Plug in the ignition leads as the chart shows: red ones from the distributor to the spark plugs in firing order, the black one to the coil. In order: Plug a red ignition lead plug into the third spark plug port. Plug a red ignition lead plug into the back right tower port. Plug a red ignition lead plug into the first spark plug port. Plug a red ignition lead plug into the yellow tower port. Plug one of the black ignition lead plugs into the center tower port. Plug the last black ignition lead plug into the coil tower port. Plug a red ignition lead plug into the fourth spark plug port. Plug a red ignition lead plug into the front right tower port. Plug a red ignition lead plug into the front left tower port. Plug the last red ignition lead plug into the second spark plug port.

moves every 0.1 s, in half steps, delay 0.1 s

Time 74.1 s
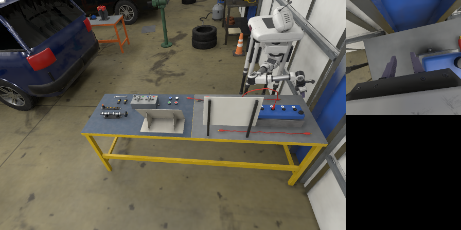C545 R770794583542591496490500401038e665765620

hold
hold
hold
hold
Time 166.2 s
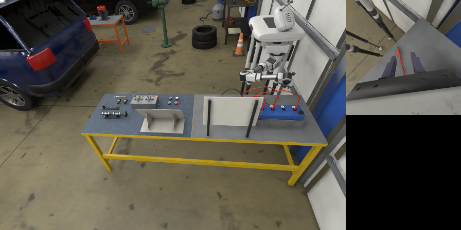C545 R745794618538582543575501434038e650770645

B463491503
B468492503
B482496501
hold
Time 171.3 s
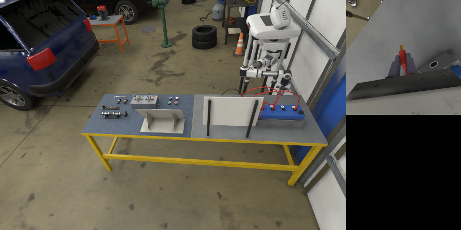C545 R735809608502600495582495443016e653758650

R477460429470496520500e515462484
R475460430470496520500e513454490
R477458432470496522500e511458489
R477456432470496522500
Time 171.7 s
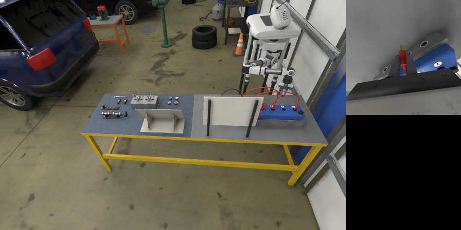C545 R730800592488595473584496446016e656750647

R478458430470494522500
R480462428468494521500
R481472427468496521500
R482480425468496521500
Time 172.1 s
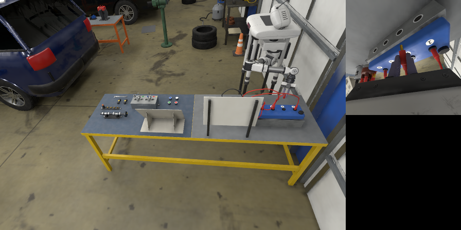C545 R726792577475584451587497450016e660742644

R480488424470494522500
R479496426471494521500e512500484
R478502437474496518500
R478510453479496514500
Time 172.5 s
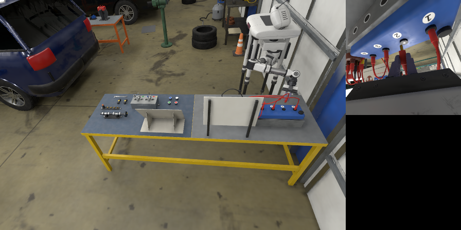C545 R722789560465566434589500453016e663741641

R485512471487498510500
R493512487
R498510496497500500500
R500508500
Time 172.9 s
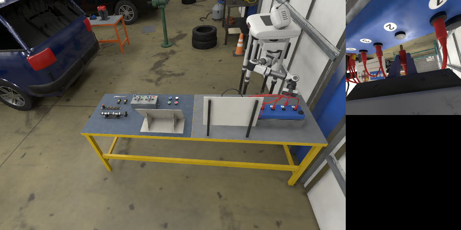C545 R719792555462558428589501454016e663742640

R499504502
hold
hold
hold
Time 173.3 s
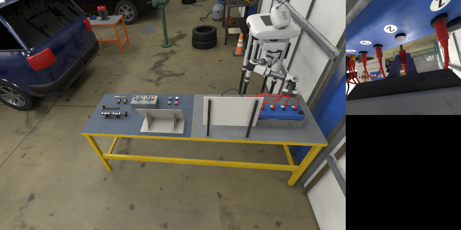C545 R719792555462558428589501455016e663742640

R501508498
R504518498
R504524498
R500524500
R500520500
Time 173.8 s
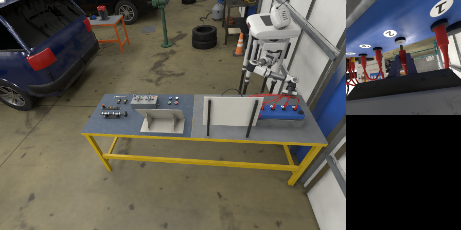C545 R720796555462558428589501454016e663744639

R500514500
hold
R500506500
hold
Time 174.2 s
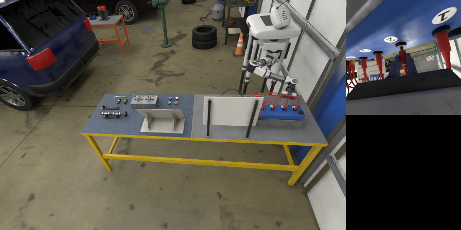C545 R720798554462558427589501454016e663745639

hold
R500518500
R500530500503500500500
R500530500504500498500
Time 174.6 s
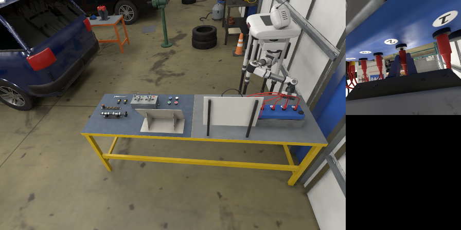C545 R720800554462557427589501454016e664746638

R500532500509500495500
R500526497512500494500
R500526497516498492500
hold
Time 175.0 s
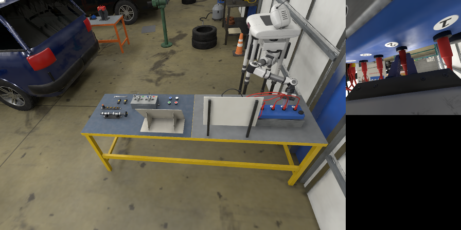C545 R720801554464561429589500455017e663747639

hold
R498510499504500498500
R500498500500500500500e499502502
R500496500
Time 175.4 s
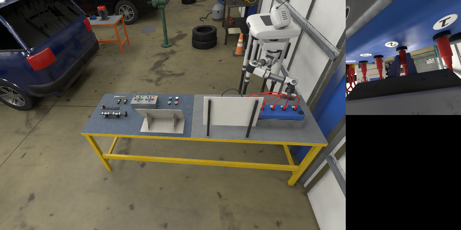C545 R720801554464561430589500455016e663747639

R500494500
hold
hold
R500496500499500502514
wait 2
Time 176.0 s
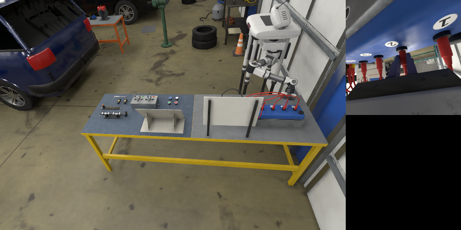C545 R720801554464562430589501455016e663747639

hold
hold
hold
R504498505
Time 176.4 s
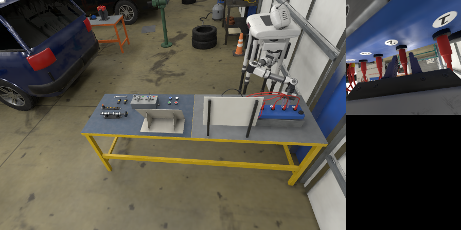C545 R720800554464561430589500455030e663746639

R506492512
R512484524501500498530
R517478541505500496500
R519478560509500495500
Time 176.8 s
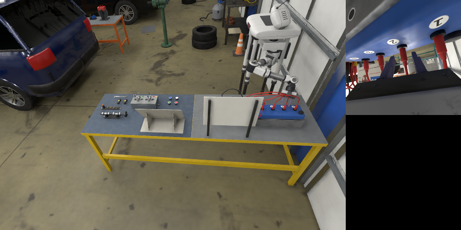C545 R722797560465563431589500455059e662744640

R518484577515500491500
R518486587520500490500e480496525
R517482592524500488500
R514474589525500487500
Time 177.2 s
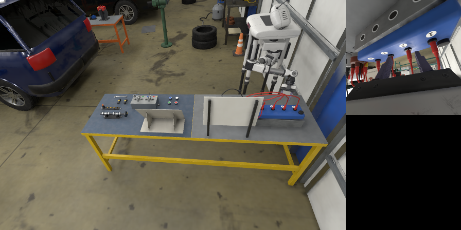C545 R726793578470574440589500455060e659742646

R513466581524500488500
R511468564520500490500
R507476543516502492500
R504486524
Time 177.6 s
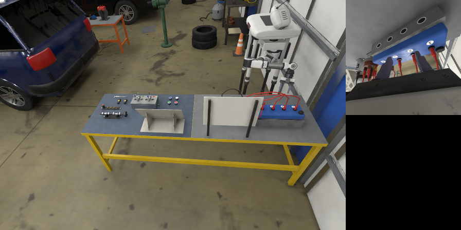C545 R728787593475584452589500455060e656739651

R501494508504500498500
hold
hold
hold
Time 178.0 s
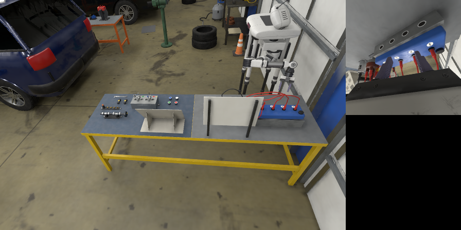C545 R728786594476585453589500455060e656739651

hold
hold
hold
hold
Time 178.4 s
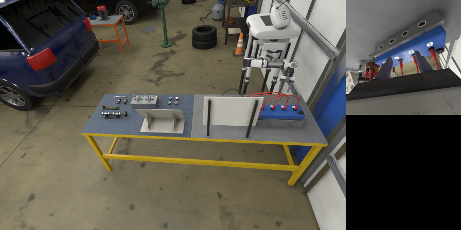C545 R728786594476585453589500455060e656739651

hold
hold
hold
hold
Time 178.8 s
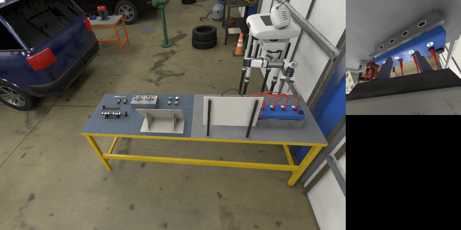C545 R728786594476585453589500455060e656739651

done
